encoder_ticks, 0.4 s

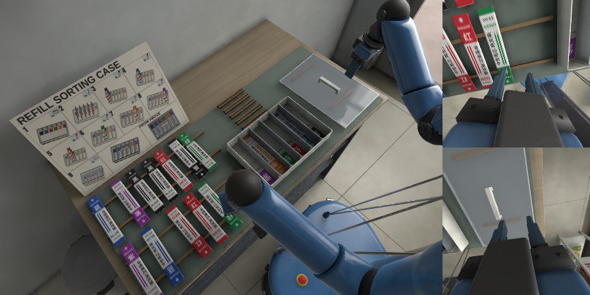R joints 34 -2 117 3 -110 -24, 376 -402 108, 10 -1 -99, -15 -99 0, 44. L joints 3 -11 120 5 -102 -33, 388 211 76, 12 -8 -99, -52 -85 1, 44. Torso joints 709. Base. Camera 246 395 830, 35 -34 -87, -76 -65 -5
2432,2028,3378,2078,798,1776,44,2078,1925,3409,2106,888,1677,44,709,0,0,2048

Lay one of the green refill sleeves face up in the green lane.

2432,2028,3378,2078,798,1776,44,2130,1877,3447,2082,928,1873,44,709,0,0,2048
